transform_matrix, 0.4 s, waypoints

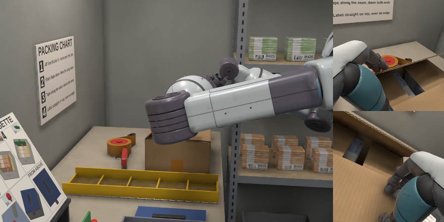R 633 -415 165, 0 -1 -100, 100 9 0, 41, tips 21 28 153, 30 90 155, 5 88 155. L 655 -205 206, 13 -57 -81, -99 -9 -10, 119, tips 22 14 151, 30 -127 154, 7 -134 154. Base. Camera 107 1297 660, 36 -90 -25, -93 -37 1
right matrix: -0.094 0.996 0.002 0.633 0.996 0.094 -0.007 -0.415 -0.007 0.002 -1.000 0.165; gripper: 0.041; thumb: 0.021 0.028 0.153; index: 0.030 0.090 0.155; middle: 0.005 0.088 0.155
left matrix: 0.016 -0.992 0.129 0.655 -0.820 -0.087 -0.566 -0.205 0.572 -0.097 -0.815 0.206; gripper: 0.119; thumb: 0.022 0.014 0.151; index: 0.030 -0.127 0.154; middle: 0.007 -0.134 0.154
base: 0.000 0.000 0.000

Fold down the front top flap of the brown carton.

right matrix: -0.095 0.995 -0.001 0.633 0.995 0.095 -0.008 -0.415 -0.008 -0.002 -1.000 0.164; gripper: 0.040; thumb: 0.021 0.028 0.152; index: 0.029 0.089 0.154
left matrix: 0.133 -0.963 0.236 0.653 -0.736 -0.256 -0.627 -0.198 0.664 -0.091 -0.742 0.168; thumb: 0.022 0.013 0.151; index: 0.029 -0.129 0.154; middle: 0.005 -0.128 0.156
